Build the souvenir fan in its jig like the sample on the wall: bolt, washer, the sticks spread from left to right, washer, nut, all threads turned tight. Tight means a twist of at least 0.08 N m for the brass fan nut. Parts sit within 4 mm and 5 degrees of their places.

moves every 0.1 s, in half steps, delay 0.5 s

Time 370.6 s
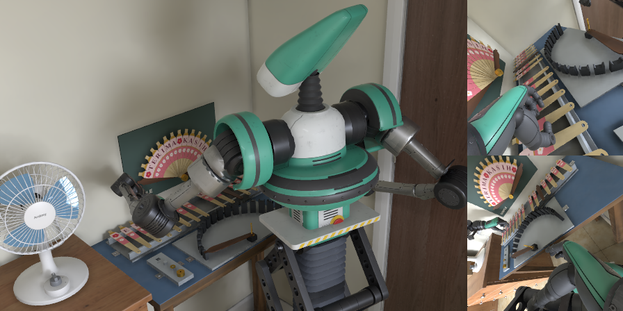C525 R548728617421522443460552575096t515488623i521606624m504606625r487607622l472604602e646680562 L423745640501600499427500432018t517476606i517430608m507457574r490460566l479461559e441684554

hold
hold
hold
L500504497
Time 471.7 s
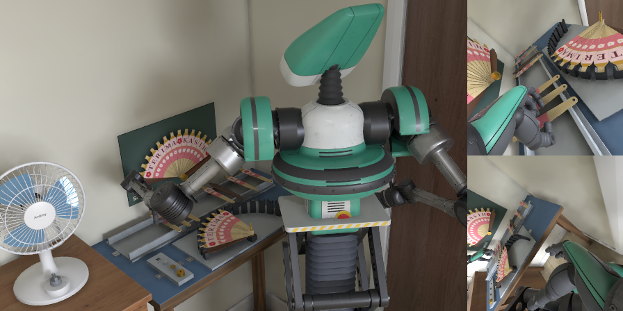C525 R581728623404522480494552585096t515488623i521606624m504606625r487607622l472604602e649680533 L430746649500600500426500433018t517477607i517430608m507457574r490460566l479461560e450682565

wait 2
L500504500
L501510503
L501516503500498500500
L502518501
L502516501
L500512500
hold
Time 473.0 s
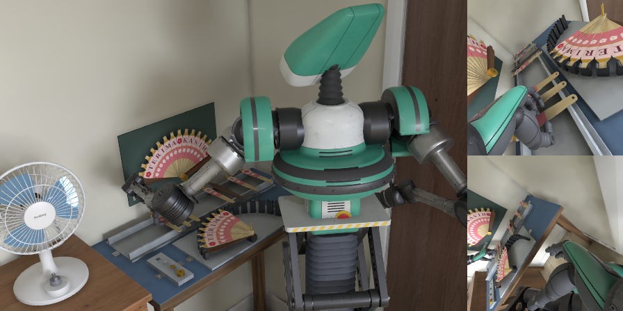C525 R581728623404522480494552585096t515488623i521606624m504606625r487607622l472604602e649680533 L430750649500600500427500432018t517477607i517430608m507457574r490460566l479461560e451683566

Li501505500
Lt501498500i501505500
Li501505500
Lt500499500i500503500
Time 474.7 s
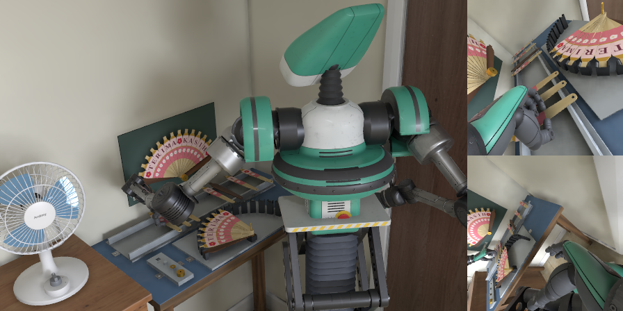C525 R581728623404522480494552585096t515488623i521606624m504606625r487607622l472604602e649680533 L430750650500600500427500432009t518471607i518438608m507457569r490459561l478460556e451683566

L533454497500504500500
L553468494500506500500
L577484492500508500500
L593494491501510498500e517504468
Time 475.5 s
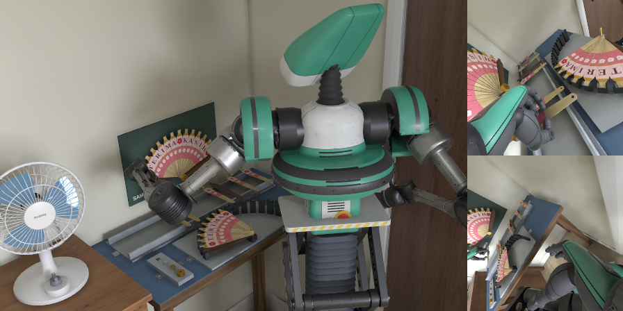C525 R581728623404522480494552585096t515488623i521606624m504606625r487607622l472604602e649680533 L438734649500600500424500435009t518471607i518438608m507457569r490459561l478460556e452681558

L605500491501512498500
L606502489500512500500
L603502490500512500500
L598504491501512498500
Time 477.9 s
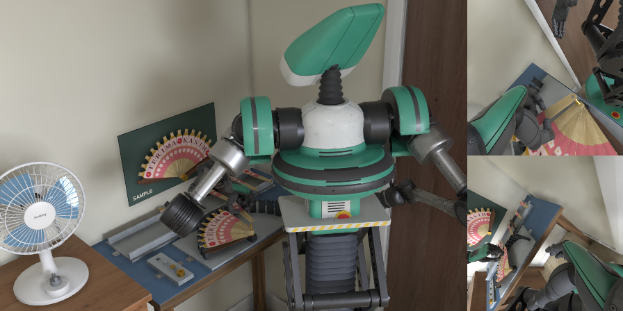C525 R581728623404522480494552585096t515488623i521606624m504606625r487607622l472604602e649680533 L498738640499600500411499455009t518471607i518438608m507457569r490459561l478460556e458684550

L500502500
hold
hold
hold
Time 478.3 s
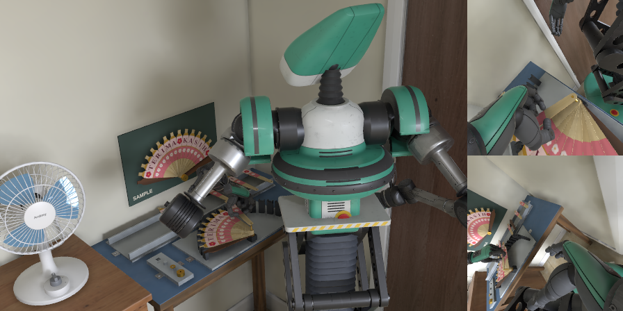C525 R581728623404522480494552585096t515488623i521606624m504606625r487607622l472604602e649680533 L497740640498600500410499455009t518471607i518438608m507457569r490459561l478460556e459685550

L500506500
L500514500498500499500
L500520500
L500522500
L500516500
L500510500t499499499i500504498m500500499r500500499
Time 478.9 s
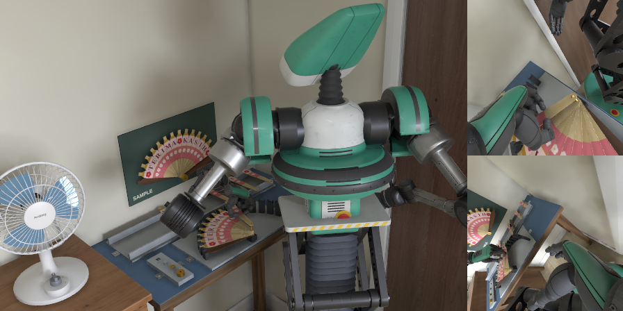C525 R581728623404522480494552585096t515488623i521606624m504606625r487607622l472604602e649680533 L497741640498600501411499455009t518471607i518438608m507457569r490459561l478460556e459685550

Li500501500
Lt500501500i500499500m500500501r500500501
Lt500502500i500498500m500500501r500500501
Lt500503500i500498500
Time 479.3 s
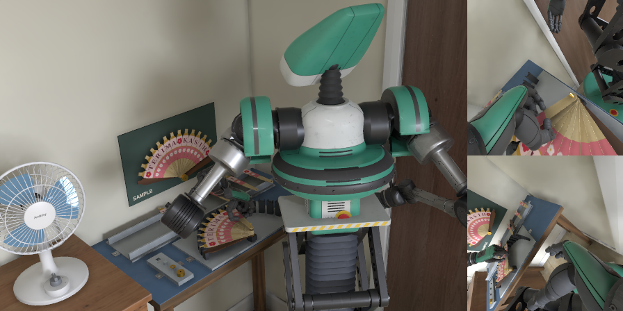C525 R581728623404522480494552585096t515488623i521606624m504606625r487607622l472604602e649680533 L497745640499600500411498455009t518471607i518438608m507457569r490459561l478460556e459685551

Lt499506501i499493500m500500502r500500502l500500502
Lt499503499i499494499m500500503
Lm500500504r500500502
Lt500500499r500500502l500500502
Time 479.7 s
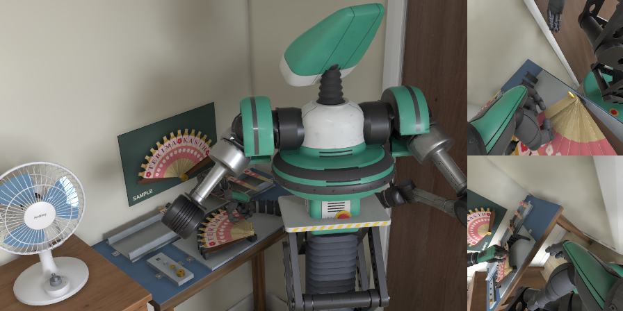C525 R581728623404522480494552585096t515488623i521606624m504606625r487607622l472604602e649680533 L497745640498600500411499455011t518472607i518436609m507457569r490459562l478460556e459686551

hold
Lr500500502
Ll501501501
hold
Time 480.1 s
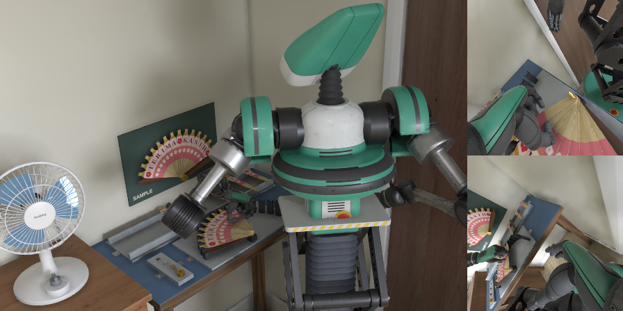C525 R581728623404522480494552585096t515488623i521606624m504606625r487607622l472604602e649680533 L497745640498600500411499455018t517476606i517430608m507457572r490459564l478460557e459686551

hold
L500494500
L499484502
L498470504
L497460510500498500500
L492462527498494499500
L487468550499492497500
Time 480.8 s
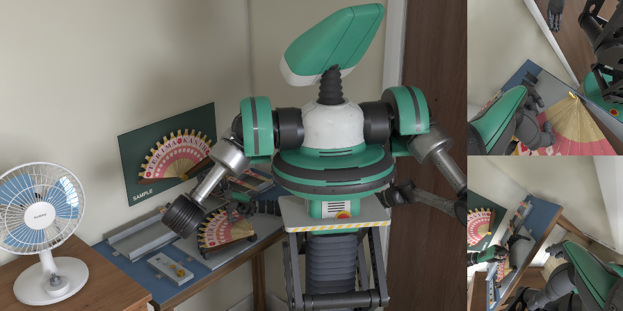C525 R581728623404522480494552585096t515488623i521606624m504606625r487607622l472604602e649680533 L497745640498600500411499455018t517476606i517430608m507457574r490459566l479461560e459685551

L478482574501488498500
L473494592500484500500
L470504602500480500500
L471506605500480500500
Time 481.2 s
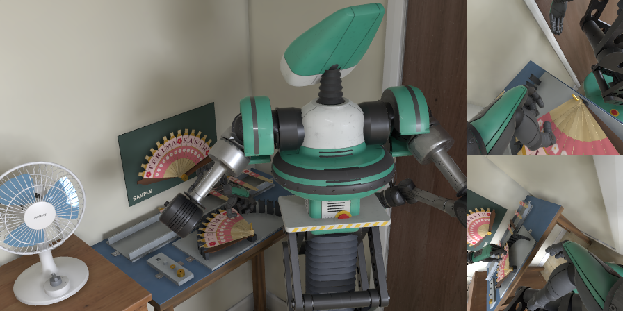C525 R581728622404522480494552585096t515488623i521606624m504606625r487607622l472604602e649680533 L497738641499600500411499455018t517476606i517430608m507457574r490459566l479461560e457685553

L472508603503482499500
L471510600503482499500
L469520590503486499500
L467532578502488501500
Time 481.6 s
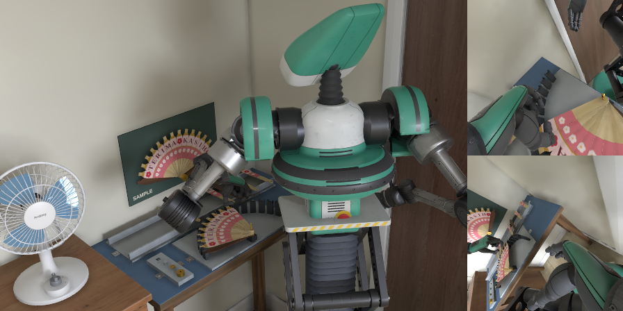C525 R581728622404522480494552585096t515488623i521606624m504606625r487607622l472604602e649680533 L492735658499600499416499446018t517476606i517430608m507457574r490459566l479461560e455688568

L468540560
L470540543
L475532530
L480522521
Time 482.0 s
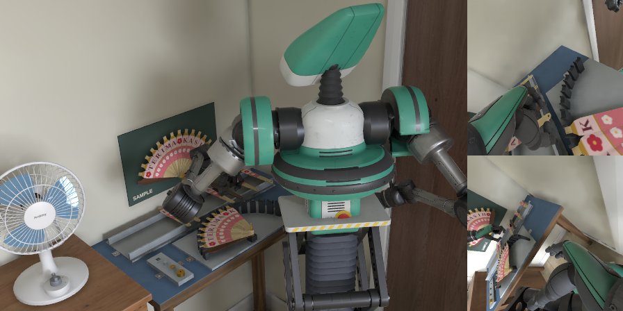C525 R581728623404522480494552585096t515488623i521606624m504606625r487607622l472604602e649680533 L486736679500600499424500435018t517476606i517430608m507457574r490459566l479461560e458692584

L488510514
L493504508
hold
hold
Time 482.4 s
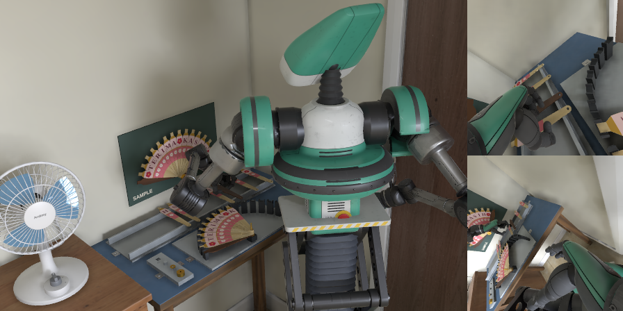C525 R581728623404522480494552585096t515488623i521606624m504606625r487607622l472604602e649680533 L480744691500600499426500432018t517476606i517430608m507457574r490459566l479461560e461693594

L498500499
hold
hold
hold
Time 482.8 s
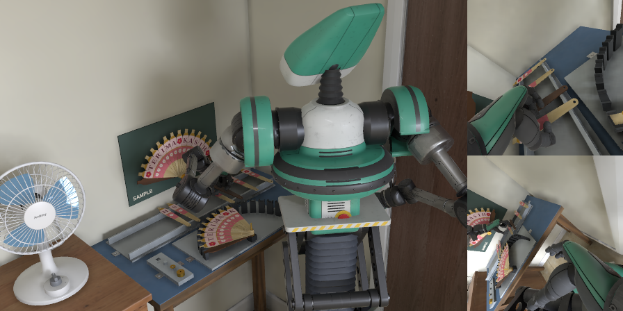C525 R581728623404522480494552585096t515488623i521606624m504606625r487607622l472604602e649680533 L478746693500600500426500432018t517476606i517430608m507457574r490459566l479461560e462693596

L497504501500498500500
L497510501
L496516500
L496518500
L497516501
L500512500
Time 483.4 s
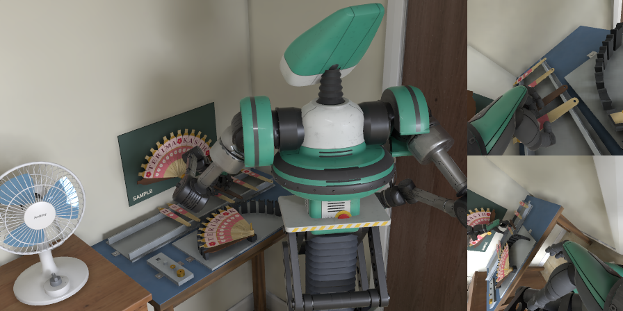C525 R581728623404522480494552585096t515488623i521606624m504606625r487607622l472604602e649680533 L477746693500600500426500432018t517476606i517430608m507457574r490459566l479461560e462693596

hold
L500502500
Lt500497500i500503500
Lt501495500i501505500
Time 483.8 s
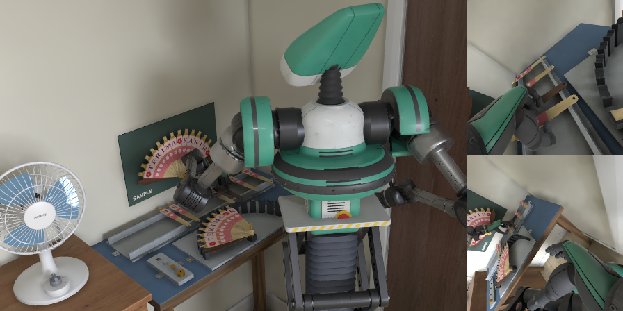C525 R581728623404522480494552585096t515488623i521606624m504606625r487607622l472604602e649680533 L476749693500600500427500432018t517476606i517430608m507457574r490459566l479461560e462694596

hold
Li500505500
Lt500498500i500505500
Li501505500
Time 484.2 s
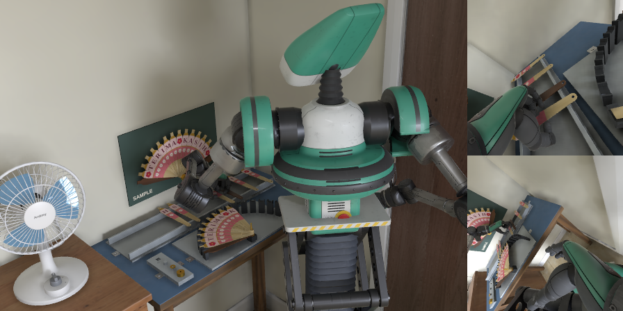C525 R581728622404522480494552585096t515488623i521606624m504606625r487607622l472604602e649680533 L476750694500600500427500432017t517476606i517431608m507457574r490459566l479461560e463694596

Lt499501500i500501500
L500502500t500499499i501502499m500500499r500500498l500500499
Li500501499m500500497r500500497l500500498
Lt500497499i500503499l500500497
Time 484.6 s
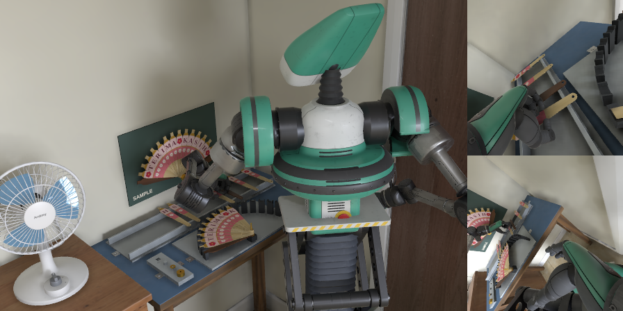C525 R581728623404522480494552585096t515488623i521606624m504606625r487607622l472604602e649680533 L476750694500600500427500432009t518471606i518437608m507457574r490459566l479461560e463694596

Lm500500497r499500497
Lt500498499m500500497l500499498
Lr500499498
hold
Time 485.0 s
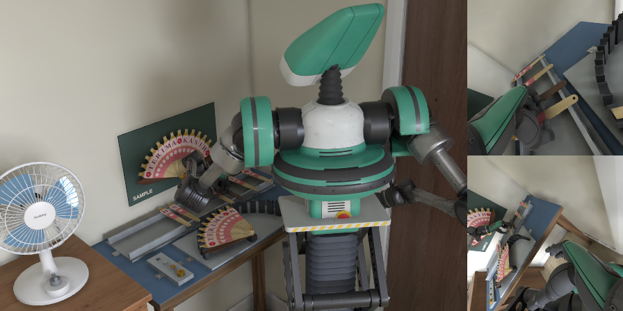C525 R581728623404522480494552585096t515488623i521606624m504606625r487607622l472604602e649680533 L476750694500600500427500432009t518472606i518438608m507457572r491459565l479461559e463694596

L500494500
L500486500
L499470502
L500458500
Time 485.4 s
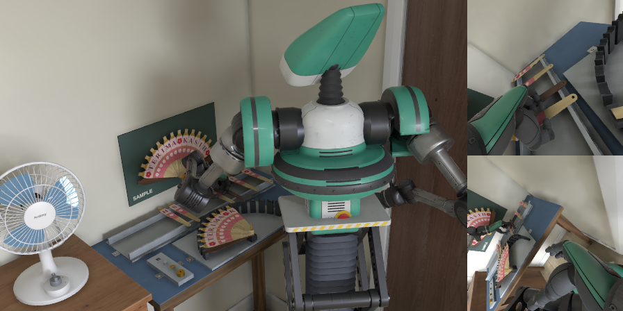C525 R581728622404522480494552585096t515488623i521606624m504606625r487607622l472604602e649680533 L476750694500600500427500432009t517471607i518437608m507457569r490459562l478460556e463694596

L503448495
L508448486500504500500
L515456467498508499500
L525468450498514499500
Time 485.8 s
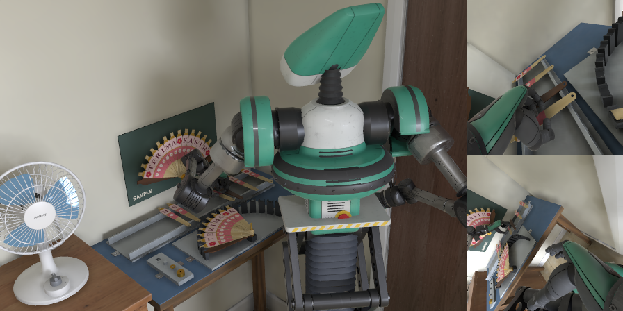C525 R581728623404522480494552585096t515488623i521606624m504606625r487607622l472604602e649680533 L476747694500600500427500432009t518471607i518437609m507457568r490459561l479460556e462693596

L536484429500518500500e489500444
L543494416501522498500
L547502409499524497500
L548502408498524499500
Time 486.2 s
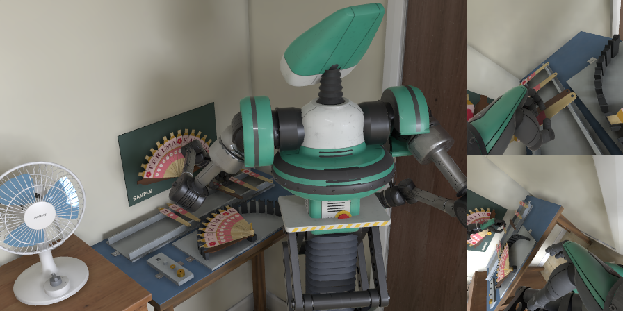C525 R581728623404522480494552585096t515488623i521606624m504606625r487607622l472604602e649680533 L478736690500600500425500434009t518471607i518437609m507457568r490458561l479460556e458691593

L549504406498524499500
L548504407500524500500
L547504409500524500500
L544504415498524499500
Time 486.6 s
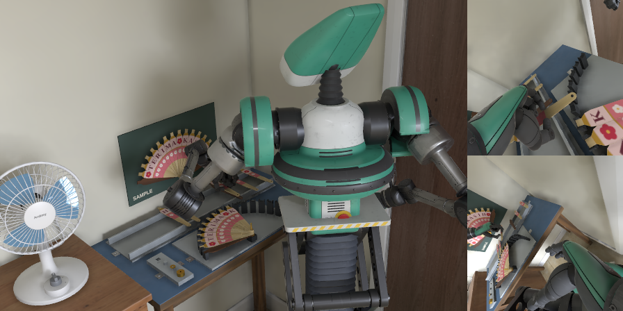C525 R581728623404522480494552585096t515488623i521606624m504606625r487607622l472604602e650680533 L486734674500600501416500446009t518471607i518437609m507457568r490458561l479460556e456690580

L536508429498520499500
L527510446498514499500
L517508468498508499500
L508506486
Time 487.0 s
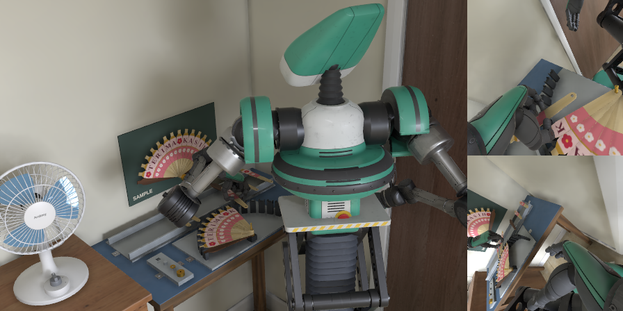C525 R581728623404522480494552585096t515488623i521606624m504606625r487607622l472604602e650680533 L496735654500600501408500461009t518471607i518437609m507457568r490458561l479460556e454687566

L503506495
hold
hold
hold
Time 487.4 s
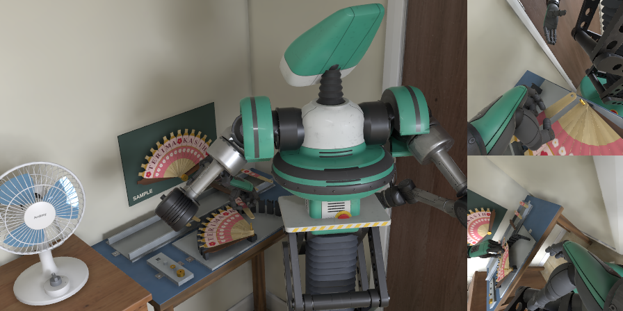C525 R582728622404522480494552585096t515488623i521606624m504606625r487607622l472604602e650680533 L502736642500600500404500471009t518471607i518437609m507457568r490458561l479460556e454684558

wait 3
L497502501504502502500
L494504499505502503500
L492506498505502503500
L493508496505502503500
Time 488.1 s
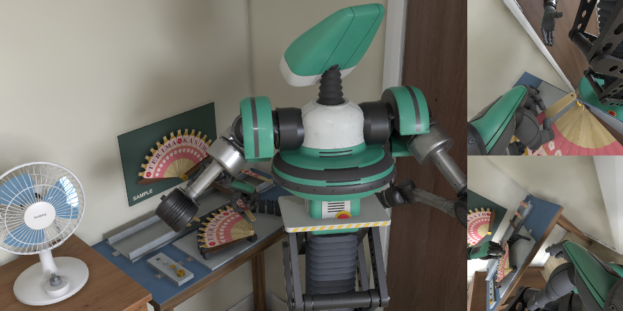C525 R581728623404522480494552585096t515488623i521606624m504606625r487607622l472604602e649680533 L502737642500600500404500471009t518471607i518437609m507457568r490458561l479460556e454684558

L495512497504502505500
L498512499
L500510500
L500508500
hold
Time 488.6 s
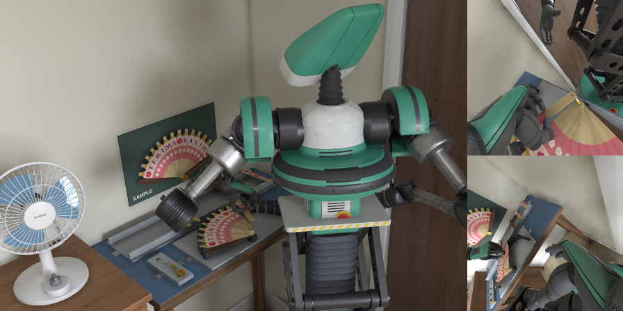C525 R581728623404522480494552585096t515488623i521606624m504606625r487607622l472604602e649680533 L501738642499600503404500473009t518471607i518437609m507457568r490458561l479460556e455684556

hold
hold
L500506500
L500512500498500499500
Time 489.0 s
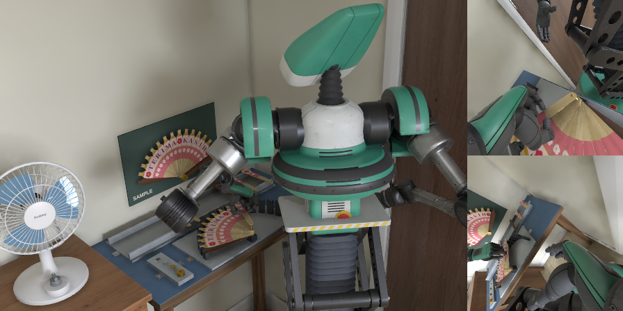C525 R581728623404522480494552585096t515488623i521606624m504606625r487607622l472604602e649680533 L500740642497600505404498473009t518471607i518437609m507457568r490458561l479460556e455684556

L500518500
L500518500
L500516500
L500510500t500499499l500500499
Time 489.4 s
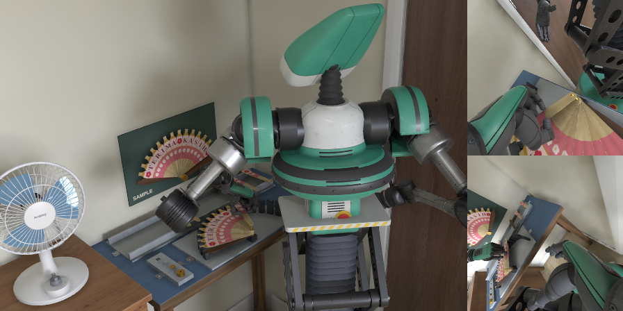C525 R581728623404522480494552585096t515488623i521606624m504606625r487607622l472604602e649680533 L500740642497600505404498473009t518471607i518437609m507457568r490458561l479460556e455684556

Lt500499500i500501500l500500499
Lt500501500i500499500l500500501
Lt500502500i500498500l500500501
Lt500503500i500497500
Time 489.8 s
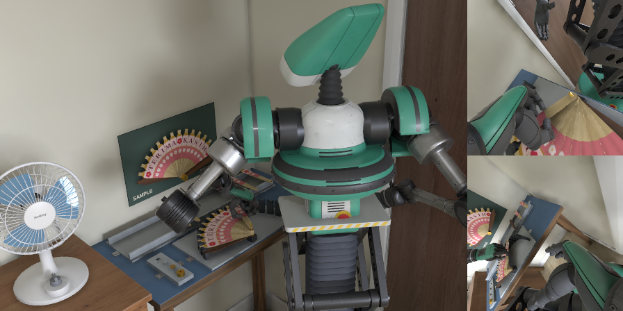C525 R581728623404522480494552585096t515488623i521606624m504606625r487607622l472604602e649680533 L500744642497600504404498473009t518471607i518437609m507457568r490458561l479460556e456685557

Lt499506501i499493500m500500503r500500502l500500501
Lt499504500i499495499m500500504l500500502
Lm500500504
Lm499500503r500500502
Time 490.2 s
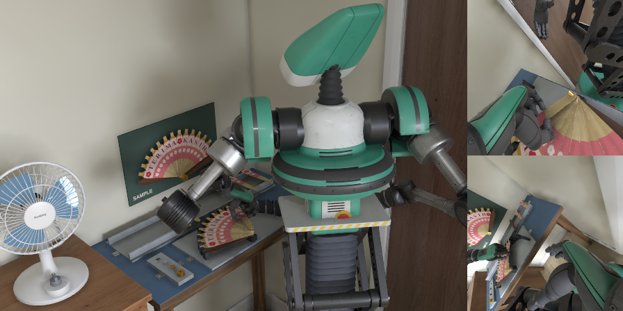C525 R581728623404522480494552585096t515488623i521606624m504606625r487607622l472604602e649680533 L500744642497600504404498473010t518472607i518436609m507457568r490458561l478460556e456685556

Ll501500501
Lm500500501
Lr500501501
Ll500501501
